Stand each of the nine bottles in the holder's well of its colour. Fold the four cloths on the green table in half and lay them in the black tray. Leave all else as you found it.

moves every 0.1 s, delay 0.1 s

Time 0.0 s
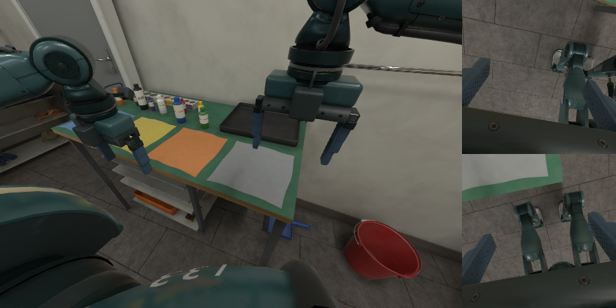C540 R523548303501600501593500463110e589506269 L435568316500600501593500464110e373531277 E522540

hold
R500498500 L500498500
R500492500e500492500 L500492500e500492500
R500485500e500484500 L500485500e500483499
R500479500e500479500 L500479500e500480501
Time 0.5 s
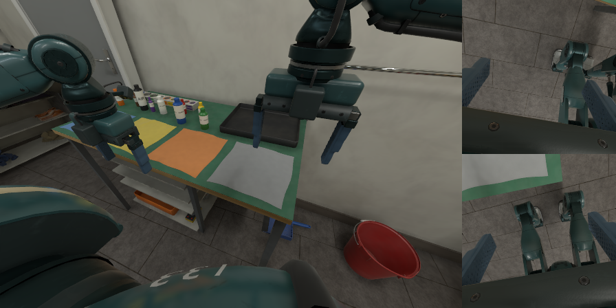C540 R523547303500600501593500463110e589507269 L435567316501600501593500464110e373533277 E522540

R500475500e499478500 L500475500e501482503
R500475500e499478500 L500475500e501482503
R500479500e500479500 L500479500e500480501
R500479500e500479500 L500479500e500479500
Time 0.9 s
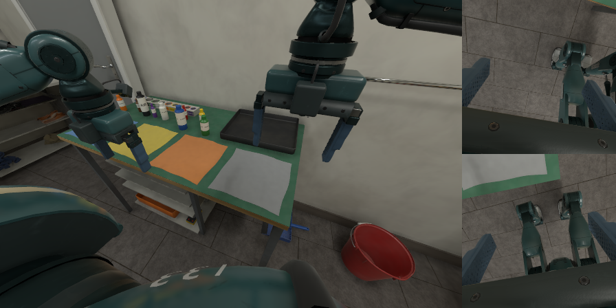C540 R523546303500600501593500463110e589507269 L435566316501600501593500464110e373534278 E522540

R500478500e500479500 L500478500e500479501
R500478500e500479500 L500479500e500479500
R500480500e500479500 L500480500e500478499
R500481500e500479500 L500480500e500479500
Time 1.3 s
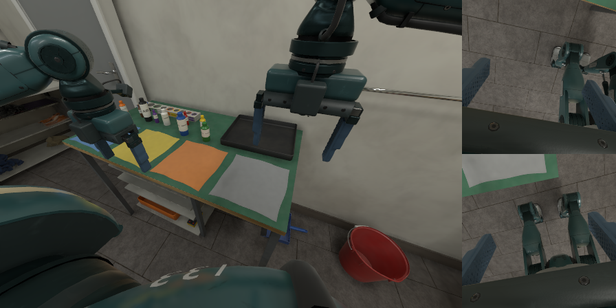C540 R523546303500600501593500463110e589507269 L435566316500600501593500464110e373534278 E522540

R500481500e500479500 L500481500e500478499
R500485500e501482501 L500485500e499475496
R500492500e501489501 L500492500e499483497
Le500494499
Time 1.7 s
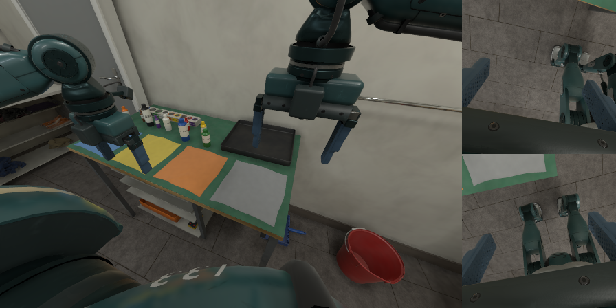C540 R523548303501600501593500463110e589507269 L435568316500600501593500464110e373533277 E522540

hold
hold
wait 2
B500501499
B499503498
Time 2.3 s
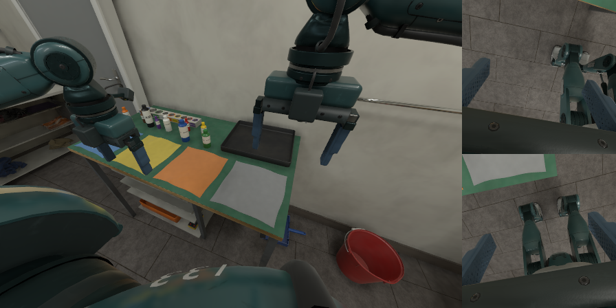C540 R523548303500600501593500463110e589506269 L435568316500600501593500464110e373532277 E522540

B498505496
B498507494
B497509492
B496511491
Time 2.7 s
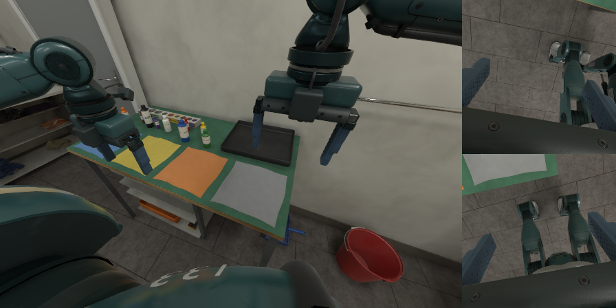C540 R523548303500600501593500463110e589506269 L435568316500600501593500464110e373532277 E522540

B496513490
B496515488
B495517486
R500500500 B494518485
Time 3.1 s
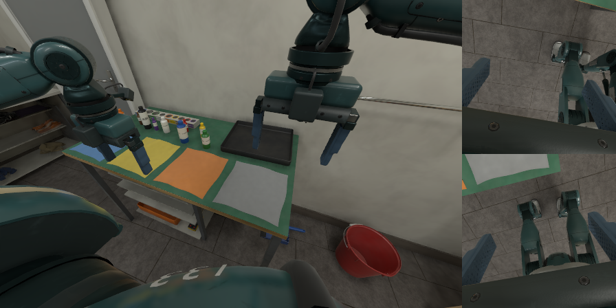C540 R523548303500600501593500463110e589506269 L435568316500600501593500464110e373532277 E522540

B494520484
B493522482
B493524480
B492525479
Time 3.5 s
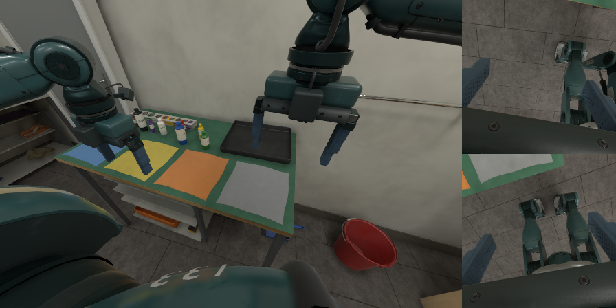C540 R523548303500600501593500463110e589506269 L435568316500600501593500464110e373532277 E522540

B492526479
B491528477
B491530476
B491531475
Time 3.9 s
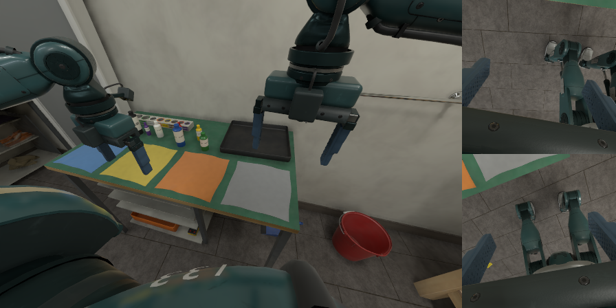C540 R523548303500600501593500463110e589506269 L435568316500600501593500464110e373532277 E522540

B491532474
B490533472
B490535471
B489536471
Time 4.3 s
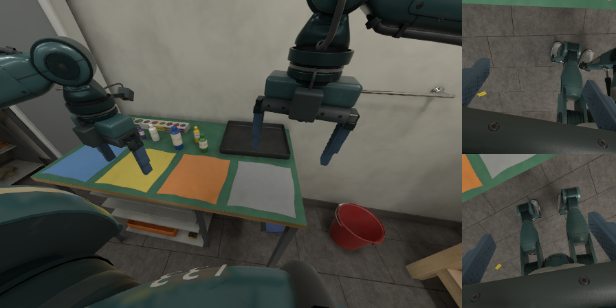C540 R523548303500600501593500463110e587506268 L435568316500600501593500464110e372532278 E522540

B489536471
B489537470
B489538469
B489539468
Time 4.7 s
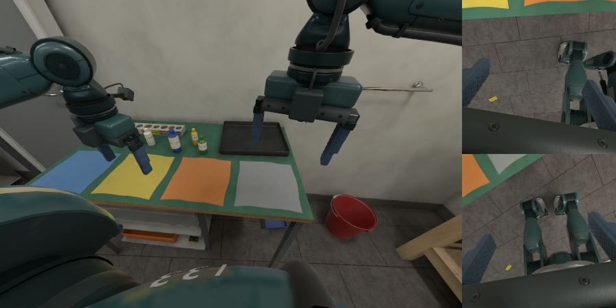C540 R523548303500600501593500463110e587506268 L435568316500600501593500464110e371532279 E522540

B489539467
B488540467
B488540467
B488541467
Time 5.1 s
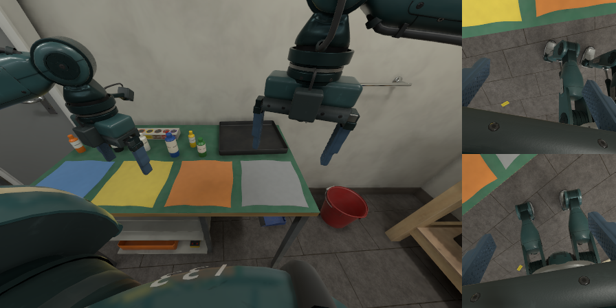C540 R523548303500600501593500463110e589506269 L435568316500600501593500464110e373532277 E522540

B488541467
B488541467
B488540467
B488540467
